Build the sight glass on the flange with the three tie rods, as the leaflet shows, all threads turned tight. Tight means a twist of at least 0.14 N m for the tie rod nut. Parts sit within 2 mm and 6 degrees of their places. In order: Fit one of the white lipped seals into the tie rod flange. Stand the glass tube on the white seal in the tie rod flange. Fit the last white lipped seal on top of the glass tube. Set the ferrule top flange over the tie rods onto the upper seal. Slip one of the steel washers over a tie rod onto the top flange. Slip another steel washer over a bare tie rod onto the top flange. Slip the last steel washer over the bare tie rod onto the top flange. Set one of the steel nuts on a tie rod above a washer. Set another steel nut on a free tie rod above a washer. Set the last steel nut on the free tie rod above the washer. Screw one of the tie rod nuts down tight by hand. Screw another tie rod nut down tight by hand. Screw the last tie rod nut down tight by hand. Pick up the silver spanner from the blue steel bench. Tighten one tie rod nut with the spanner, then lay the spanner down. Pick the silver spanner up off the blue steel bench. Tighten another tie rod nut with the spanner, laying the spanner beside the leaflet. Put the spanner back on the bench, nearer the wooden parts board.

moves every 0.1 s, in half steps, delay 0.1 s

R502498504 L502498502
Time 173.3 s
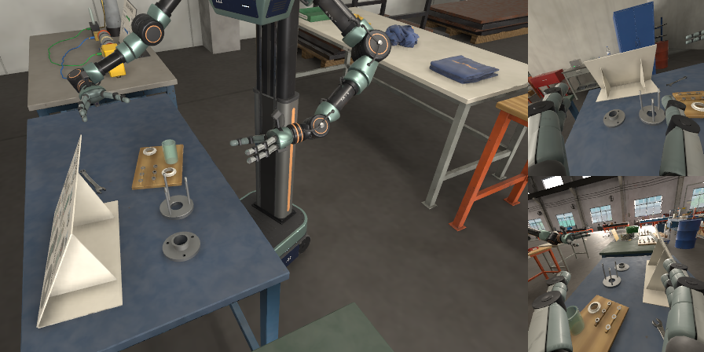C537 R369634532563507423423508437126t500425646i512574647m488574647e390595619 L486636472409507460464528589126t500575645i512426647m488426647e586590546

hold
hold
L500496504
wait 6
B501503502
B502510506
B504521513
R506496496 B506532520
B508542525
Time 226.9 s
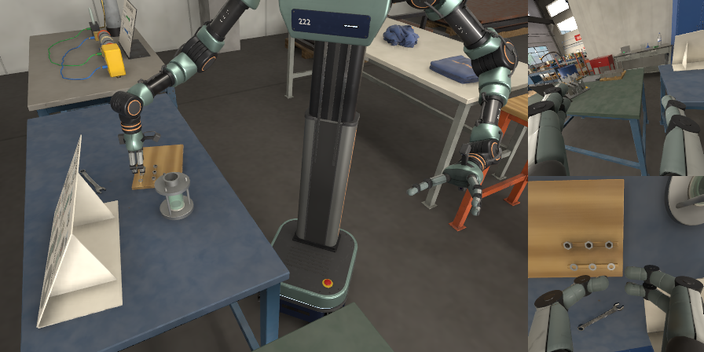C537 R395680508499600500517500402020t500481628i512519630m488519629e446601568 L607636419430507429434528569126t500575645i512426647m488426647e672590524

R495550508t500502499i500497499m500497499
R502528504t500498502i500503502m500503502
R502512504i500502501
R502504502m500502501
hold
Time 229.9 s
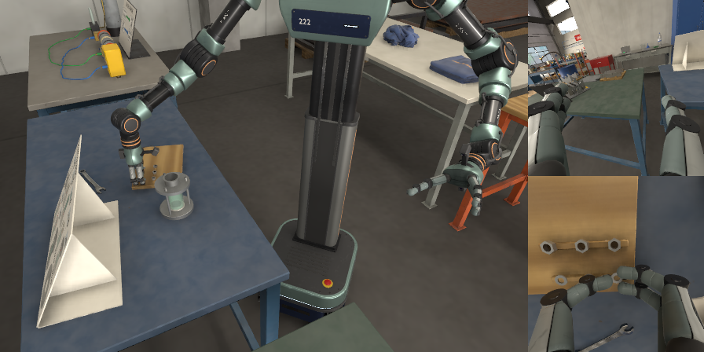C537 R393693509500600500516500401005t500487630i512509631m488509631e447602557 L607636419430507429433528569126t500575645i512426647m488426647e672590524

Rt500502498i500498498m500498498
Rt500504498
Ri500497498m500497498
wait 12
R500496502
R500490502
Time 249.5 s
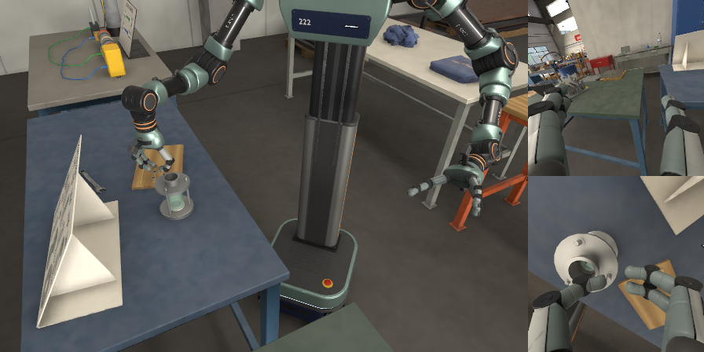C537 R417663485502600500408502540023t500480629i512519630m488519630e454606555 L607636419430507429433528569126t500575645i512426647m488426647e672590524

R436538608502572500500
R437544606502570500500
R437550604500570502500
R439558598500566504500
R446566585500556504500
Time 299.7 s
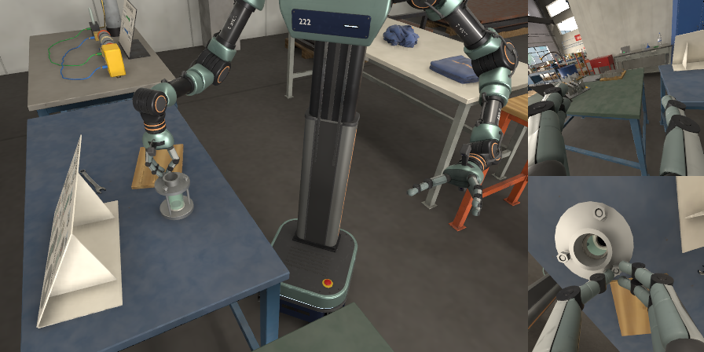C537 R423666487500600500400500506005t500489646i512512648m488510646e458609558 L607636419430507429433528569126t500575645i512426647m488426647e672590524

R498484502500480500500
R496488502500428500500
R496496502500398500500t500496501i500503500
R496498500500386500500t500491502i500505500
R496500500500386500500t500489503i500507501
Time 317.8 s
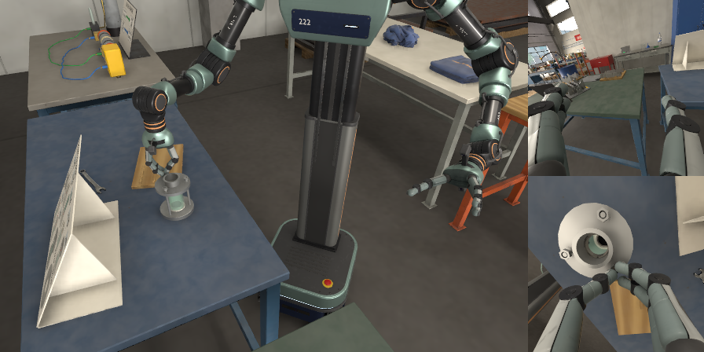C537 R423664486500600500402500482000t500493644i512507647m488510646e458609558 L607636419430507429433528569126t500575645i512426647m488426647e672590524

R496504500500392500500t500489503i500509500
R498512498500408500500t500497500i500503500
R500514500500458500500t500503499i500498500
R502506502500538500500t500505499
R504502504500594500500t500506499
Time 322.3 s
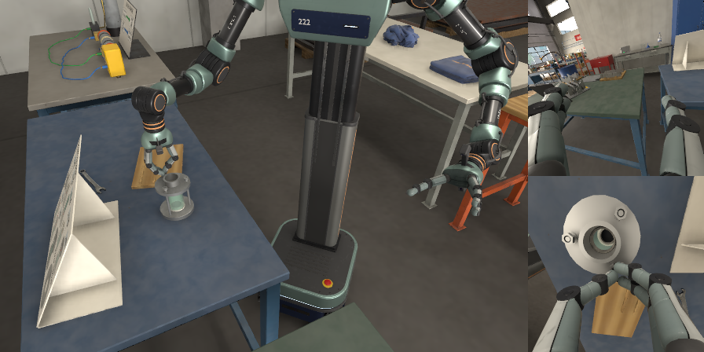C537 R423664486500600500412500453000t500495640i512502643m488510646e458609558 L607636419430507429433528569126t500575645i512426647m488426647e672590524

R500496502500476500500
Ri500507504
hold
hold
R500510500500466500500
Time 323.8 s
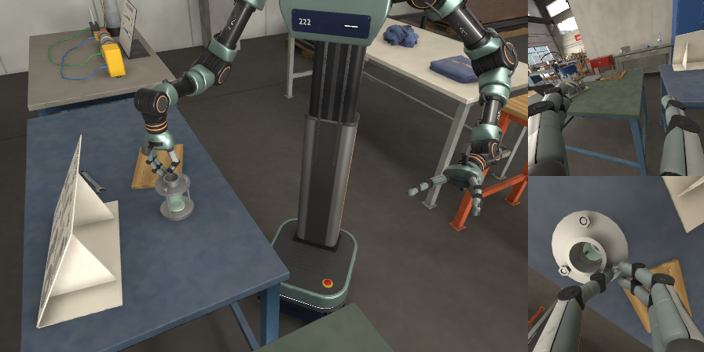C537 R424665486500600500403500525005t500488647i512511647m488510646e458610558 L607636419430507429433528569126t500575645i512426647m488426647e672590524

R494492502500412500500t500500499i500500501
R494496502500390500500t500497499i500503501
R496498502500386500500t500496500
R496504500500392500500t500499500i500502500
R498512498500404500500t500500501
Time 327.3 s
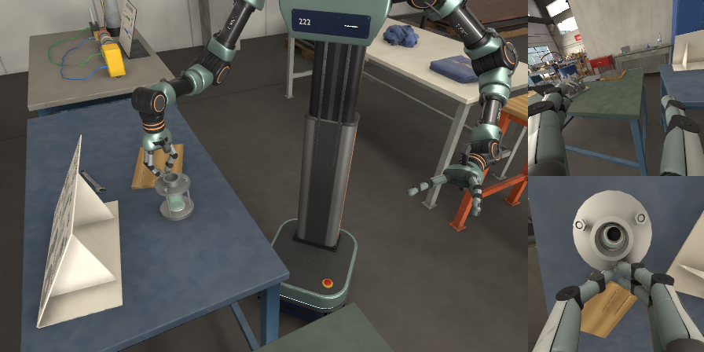C537 R423665486500600500429500430006t500487646i512510646m488510646e458609557 L607636419430507429433528569126t500575645i512426647m488426647e672590524

R502506502498538500500t500503499
R504502504500594500500t500506498i500497500
R506502504500612500500t500508497i500495499
R506502502500616500500t500509497i500494498
R506502502500616500500t500510496i500492497
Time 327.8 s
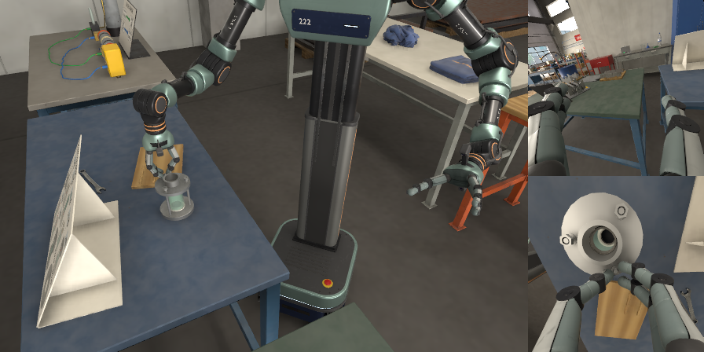C537 R423666486500600500406500465006t500488646i512511647m488510646e458609558 L607636419430507429433528569126t500575645i512426647m488426647e672590524

R504498502500600500500t500510496i500491496
R500492502500544500500
R496486502500482500500
R494488502500430500500
R494494502500398500500t500493503i500502501
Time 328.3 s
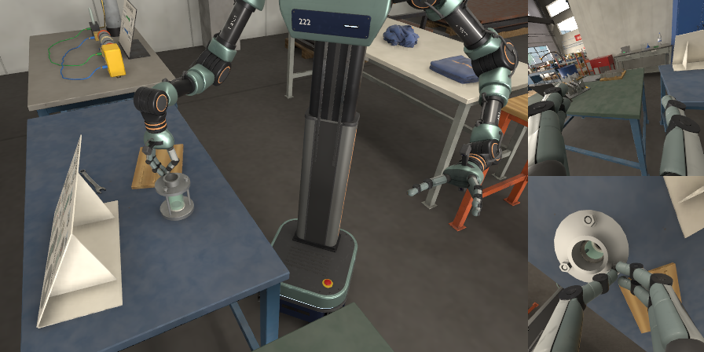C537 R424665486500600500401500512000t500493644i512508646m488510646e458609558 L607636419430507429433528569126t500575645i512426647m488426647e672590524

R494494502500386500500t500489503i500504501
R496494502500392500500t500491503i500505502
R498496502500434500500t500498500i500502500
R500498500500474500500t500503499
Ri500499500
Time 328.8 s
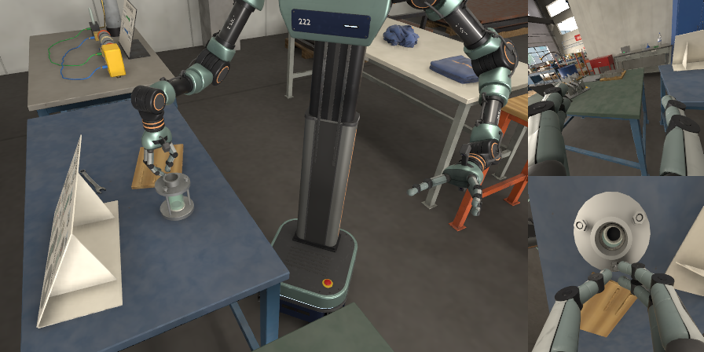C537 R423664486500600500423500436007t500486646i512511647m488510646e457609557 L607636419430507429433528569126t500575645i512426647m488426647e672590524

hold
hold
R500510502498468500500t500501500
R500520500498446500500
R502516502500500500500
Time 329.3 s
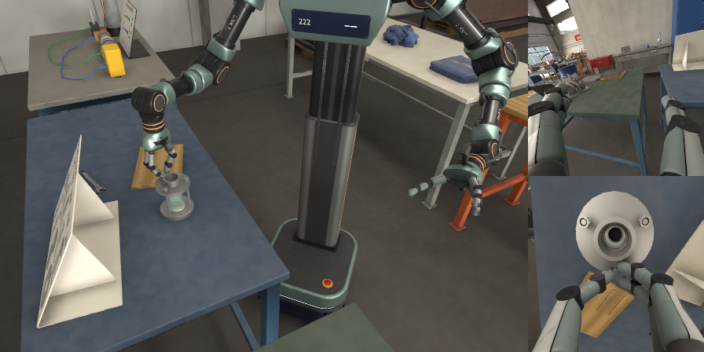C537 R423665486500600500434500425004t500489646i512510647m488510646e457609557 L607636419430507429433528569126t500575645i512426647m488426647e672590524

R502506504500572500500
R504504504500606500500t500503499i500497499
R504504504500616500500t500505498i500495498
R506502502500616500500t500506498i500494497
R506500502500616500500t500507498i500493497
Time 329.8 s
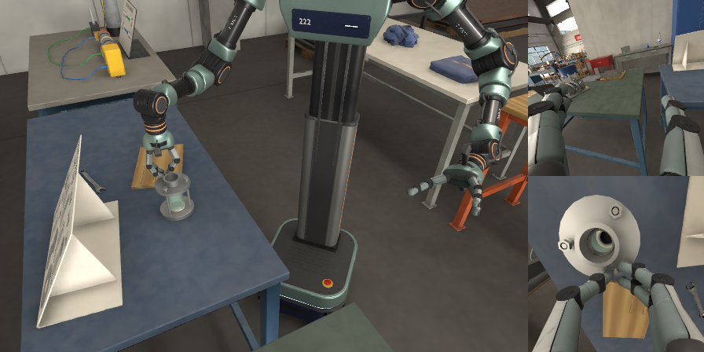C537 R423666486500600500403500474006t500488646i512511647m488510646e458609558 L607636419430507429433528569126t500575645i512426647m488426647e672590524

R502496502500572500500t500507498i500491497
R500488502500512500500
R496486502500452500500
R494492502500412500500
R496498502500392500500t500493502i500503501
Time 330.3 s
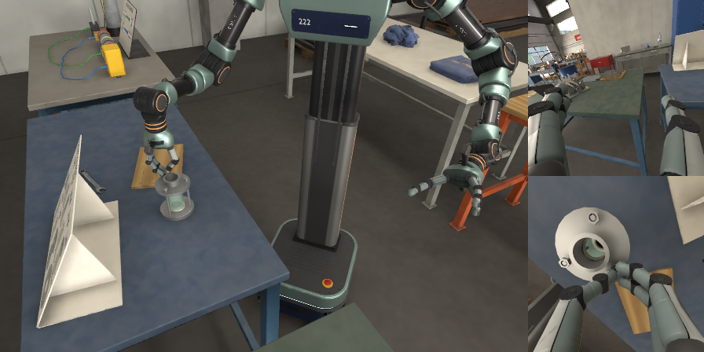C537 R424665486500600500400500510000t500493644i512508646m488510646e458609558 L607636419430507429433528569126t500575645i512426647m488426647e672590524

R496498500500386500500t500490502i500506501
R498504500500394500500t500486503i500508502
R498512498500408500500t500497501i500503501
R498514500500458500500t500503499i500499500
R500506504500538500500t500507498i500497499
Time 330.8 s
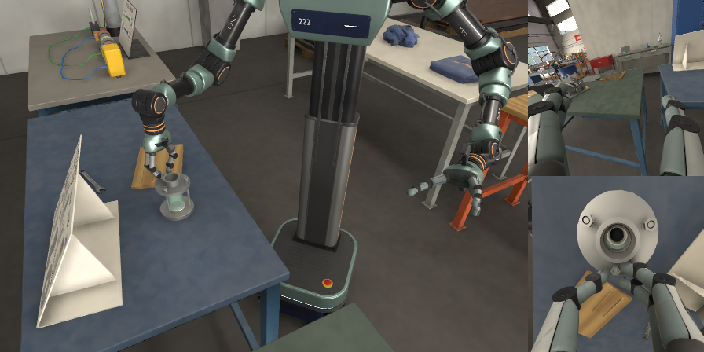C537 R423666485500600500438500422012t500483647i512513647m488510646e458609557 L607636419430507429433528569126t500575645i512426647m488426647e672590524

R504504506500594500500t500511497i500495498
R504504504500612500500t500512497i500494498
R504502504500618500500t500513497i500493499
R504502502500616502500t500513496i500491498
R502500502500598502500t500513496i500489497
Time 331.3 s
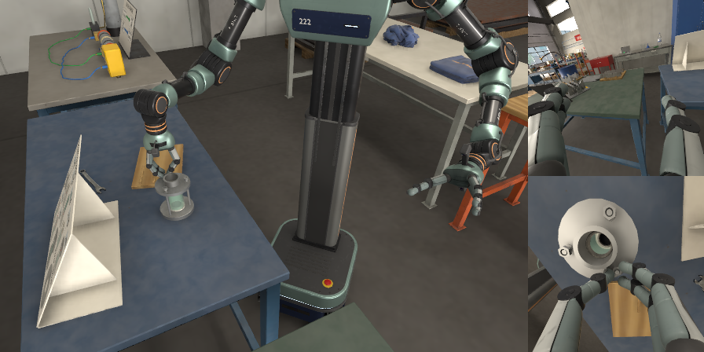C537 R424666486501600500401501485005t500489646i512512647m488510646e458609557 L607636419430507429433528569126t500575645i512426647m488426647e672590524

R498492504500542500500t500512495i500486496
R494488506500482500500
R492492503500430500500t500495500i500497498
R494498504500400500500t500488501i500500497
R494498502500390500500t500484501i500503497
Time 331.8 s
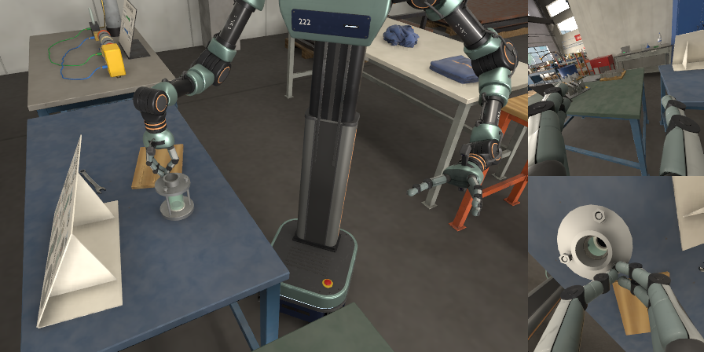C537 R424665486500600500400500491000t500493645i512508647m488510646e458609558 L607636419430507429433528569126t500575645i512426647m488426647e672590524

R496500500500388500500t500489501i500503499
R496506498500398500500t500501500i500502501
R498514498500424500500t500507500i500500502
R500510502500496500500t500508500
R504502506500570500500t500505500
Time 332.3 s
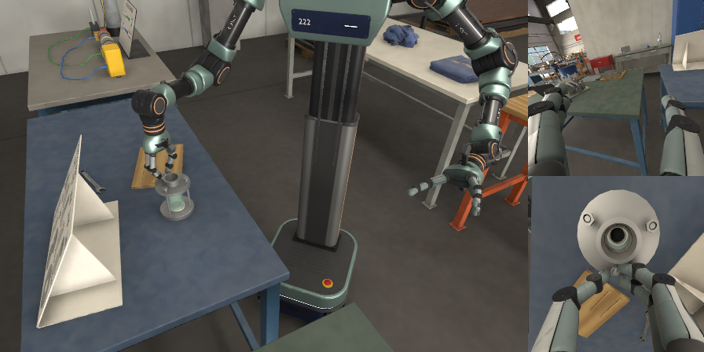C537 R423667485500600500438500421008t500485646i512511646m488510646e458609556 L607636419430507429433528569126t500575645i512426647m488426647e672590524

R504502506498608500500t500508499i500497500
R504504504500618500500t500509499i500495500
R504502502500616500500t500510497i500493499
R504502502500616500500t500511496i500492498
R502498502500570500500t500511495i500490496
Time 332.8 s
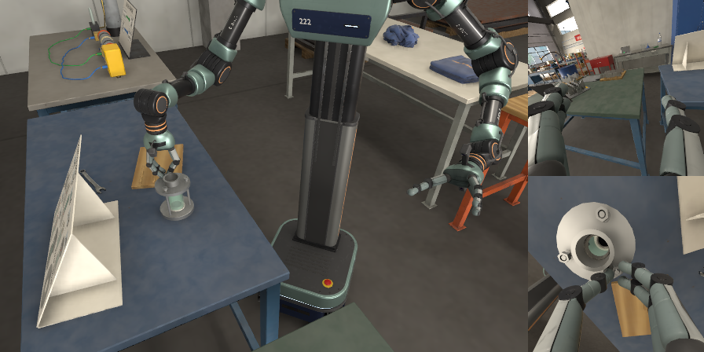C537 R424666486500600500400500496005t500489647i512512648m488510646e458609557 L607636419430507429433528569126t500575645i512426647m488426647e672590524

R498490504500512500500t500510493i500488494
R496488504500454500500i500487493
R496494504500412500500t500501496i500490493
R496498502500390500500t500497499i500491494
R496498502500386500500t500490504i500494496
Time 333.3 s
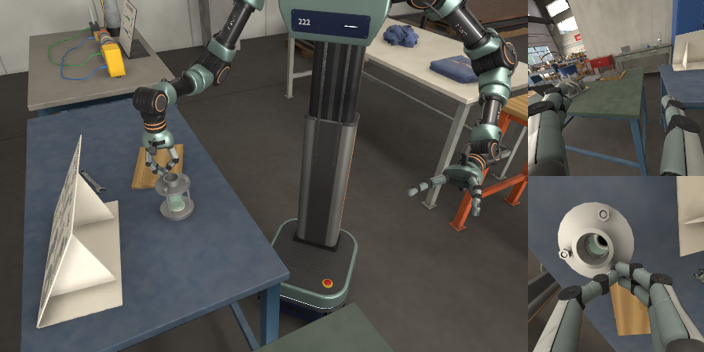C537 R423665486500600500402500481000t500495641i512505644m488510646e458609558 L607636419430507429433528569126t500575645i512426647m488426647e672590524

R498502500500394502500t500492505i500501501
R498510500500406500500t500496504i500507505
R500512502500460500500i500509505
R502512506500538500500t500503501i500511506
R504512506500594500500t500504500i500514506
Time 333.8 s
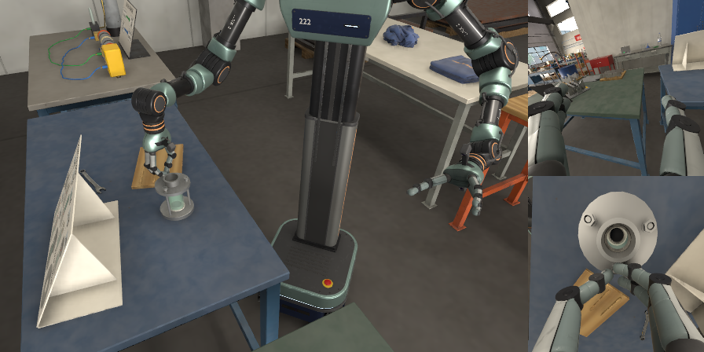C537 R423665485500600499434499425002t500488646i512504643m488510646e458609557 L607636419430507429433528569126t500575645i512426647m488426647e672590524

R506512506500614498500t500505499i500516506
R504512504500618498500i500518506
R504512504502616498500t500503498i500519506
R502508504502598498500t500500498
R498502504502544500500
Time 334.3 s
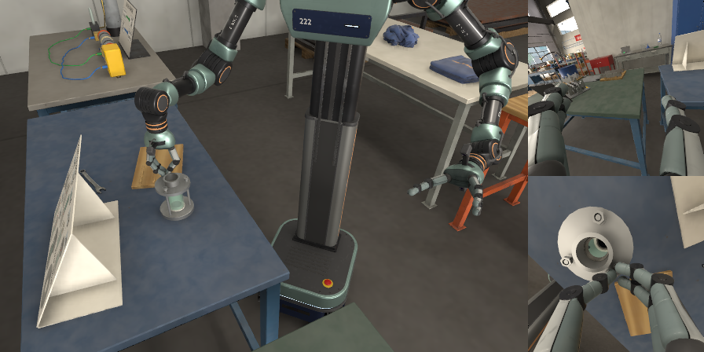C537 R425665486500600499401500514000t500493645i512508644m488510646e458609558 L607636419430507429433528569126t500575645i512426647m488426647e672590524

R494498506502484500500t500496501i500503504
R492498505500430500500i500498503
R492494503500400500500i500492499
R496492502500386500500i500495498
R498492500500392500500
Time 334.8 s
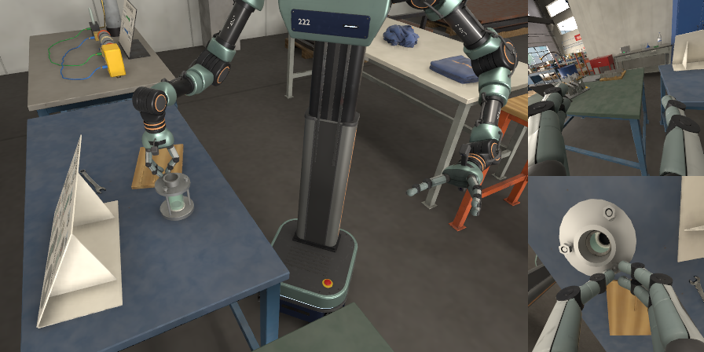C537 R423665486500600500404500471004t500489645i512511648m488510646e458609558 L606636419430507429433528569126t500575645i512426647m488426647e672590524

R498494500500434500500
hold
R500500502500496500500
R500500502
hold
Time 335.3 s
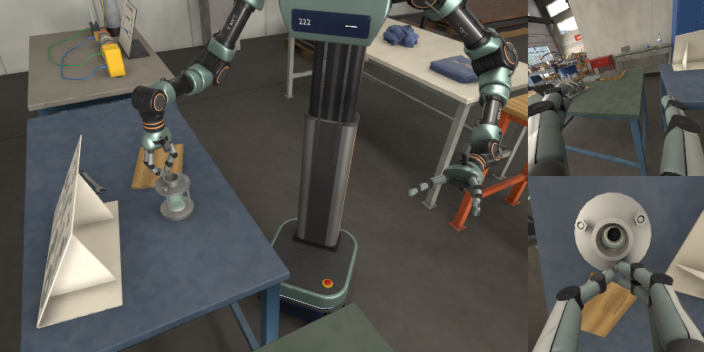C537 R423664486500600500424500435004t500489645i512510647m488510646e457609557 L607636419430507429433528569126t500575645i512426647m488426647e672590524

hold
R500510502498470500500
R498520502498452500500
R500516504500504500500
R502508504500574500500
R504508504500606500500t500502501
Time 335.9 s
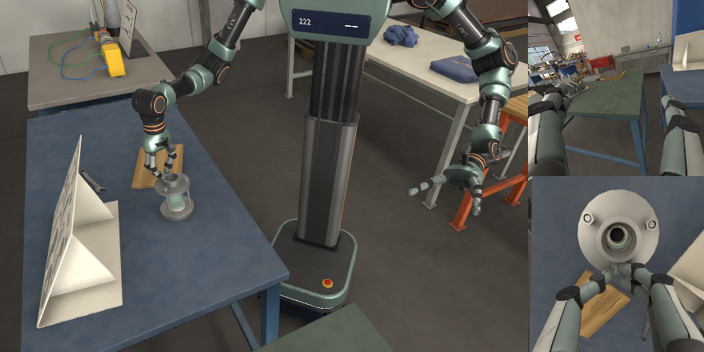C537 R423666486500600499436500423005t500489645i512510647m488510646e458609557 L607636419430507429433528569126t500575645i512426647m488426647e672590524

R506506504500616500500i500498499
R506504504500614500500t500504501i500497499
R504504502500616500500t500504500i500495498
R502498502500572500500t500504499i500493497
R498492502500512500500
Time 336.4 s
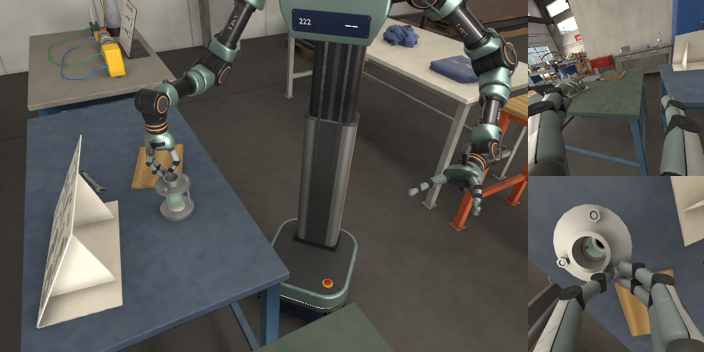C537 R424666486500600499402500518005t500489647i512512647m488510646e459610558 L607636419430507429433528569126t500575645i512426647m488426647e672590524

R496490504500452500500t500500498i500497499
R494492504500412500500t500499497
R494496502500392500500t500498497i500500502
R496498500500386500500t500499499i500501501
R496504500500394500500t500500501
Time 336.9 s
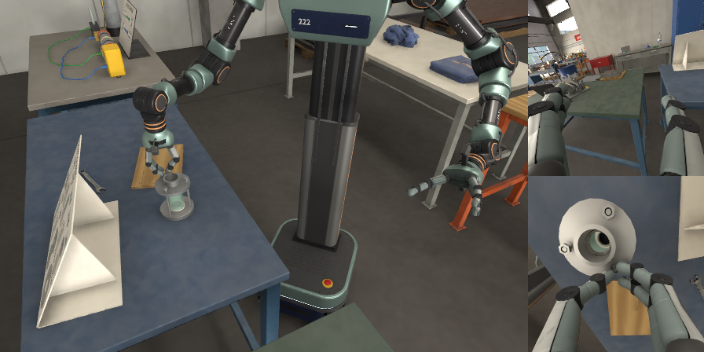C537 R423665486500600500404500473003t500489644i512509646m488510646e458609558 L607636419430507429433528569126t500575645i512426647m488426647e672590524

R498512498500404500500
R500512500500458500500
R502508504500538500500t500501501i500501499
R504506506500594500500t500501502i500500499
R504506504500614500500t500502502i500499498
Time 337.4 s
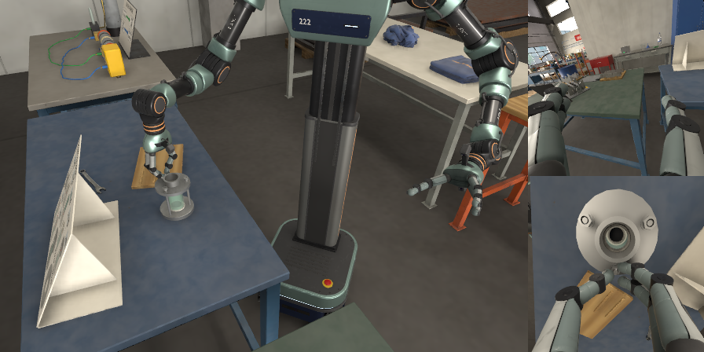C537 R423666486500600500427500432004t500489645i512511647m488510646e458609557 L607636419430507429433528569126t500575645i512426647m488426647e672590524

R504504504500616500500i500497499
R504504502500616500500t500503500i500495499
R504502502500598500500t500503499i500494500
R500496502500544500500
R498490502500482500500t500500498i500498500
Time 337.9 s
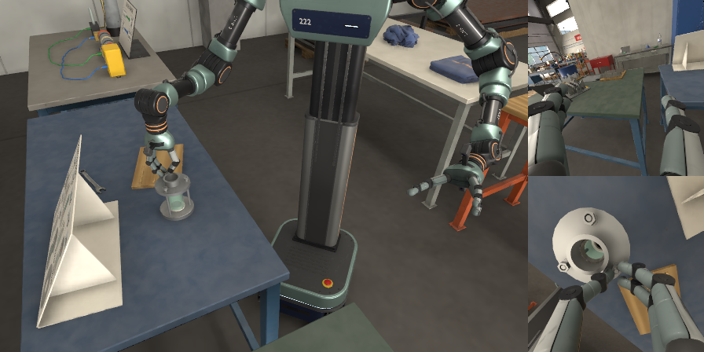C537 R424666486500600500403500524004t500489647i512511647m488510646e459610558 L607636419430507429433528569126t500575645i512426647m488426647e672590524

R496492502500430500500t500500497i500497499
R494494502500400500500t500500496i500498498
R494498502500386500500t500499499i500500499
R496500502500388500500t500499501i500501500
R498508500500398500500
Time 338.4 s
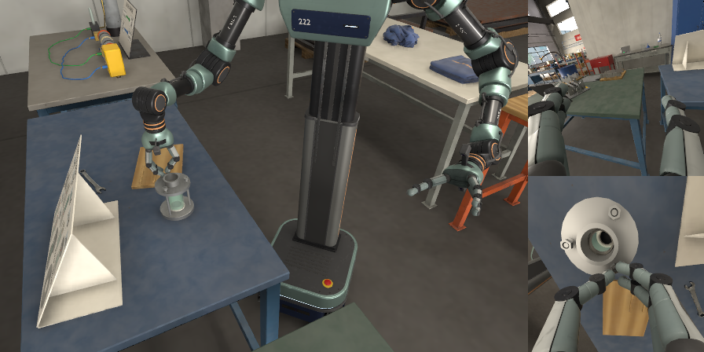C537 R423665486500600500407500464002t500490643i512508646m488510646e458609558 L607636419430507429433528569126t500575645i512426647m488426647e672590524

R498512498500426500500i500502501
R500510502500498500500t500501501
R502506506500572500500i500501501
R504504506498608500500t500503502i500499501
R504504504500616500500t500504501i500497500
